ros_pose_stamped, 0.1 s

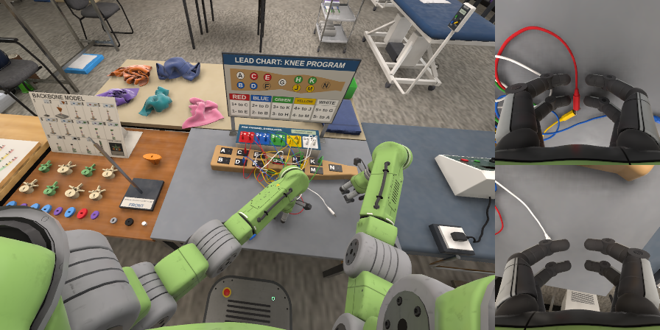R 490 -361 844, 1 0 -100, 32 -95 0, 19, tips 19 -18 130, 18 17 131, -18 18 131, -18 -18 131. L 435 -100 757, 0 0 -100, -94 35 0, 19, tips 19 17 130, 18 -17 130, -18 -17 130, -18 18 130. Base. Camera 104 7 1541, 57 6 -82, 11 -99 0
right_pose: {position: {x: 0.4902, y: -0.3613, z: 0.8443}, orientation: {x: 0.987, y: 0.161, z: 0.003, w: 0.001}}
right_gripper: {position: 0.0187}
right_thumb: {thumb_x: 0.0185, thumb_y: -0.0175, thumb_z: 0.1302}
right_index: {index_x: 0.0184, index_y: 0.0171, index_z: 0.1305}
right_middle: {middle_x: -0.0184, middle_y: 0.0179, middle_z: 0.1309}
right_ring: {ring_x: -0.0184, ring_y: -0.0179, ring_z: 0.1309}
left_pose: {position: {x: 0.4354, y: -0.1003, z: 0.7572}, orientation: {x: -0.570, y: 0.822, z: -0.001, w: 0.001}}
left_gripper: {position: 0.0186}
left_thumb: {thumb_x: 0.0186, thumb_y: 0.0175, thumb_z: 0.1304}
left_index: {index_x: 0.0184, index_y: -0.0171, index_z: 0.1304}
left_middle: {middle_x: -0.0184, middle_y: -0.0172, middle_z: 0.1304}
left_ring: {ring_x: -0.0184, ring_y: 0.0176, ring_z: 0.1304}
base: {forward: 0.0000, left: 0.0000, turn_left: 0.000}

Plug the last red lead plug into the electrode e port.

right_pose: {position: {x: 0.4905, y: -0.3615, z: 0.8441}, orientation: {x: 0.987, y: 0.161, z: 0.003, w: 0.001}}
right_gripper: {position: 0.0188}
right_thumb: {thumb_x: 0.0185, thumb_y: -0.0170, thumb_z: 0.1308}
right_index: {index_x: 0.0184, index_y: 0.0170, index_z: 0.1306}
right_middle: {middle_x: -0.0184, middle_y: 0.0179, middle_z: 0.1311}
right_ring: {ring_x: -0.0184, ring_y: -0.0178, ring_z: 0.1310}
left_pose: {position: {x: 0.4343, y: -0.0997, z: 0.7539}, orientation: {x: -0.570, y: 0.822, z: 0.001, w: 0.000}}
left_gripper: {position: 0.0091}
left_thumb: {thumb_x: 0.0186, thumb_y: 0.0126, thumb_z: 0.1303}
left_index: {index_x: 0.0184, index_y: -0.0121, index_z: 0.1304}
left_middle: {middle_x: -0.0184, middle_y: -0.0122, middle_z: 0.1304}
left_ring: {ring_x: -0.0184, ring_y: 0.0126, ring_z: 0.1303}
base: {forward: -0.0001, left: -0.0002, turn_left: 0.000}
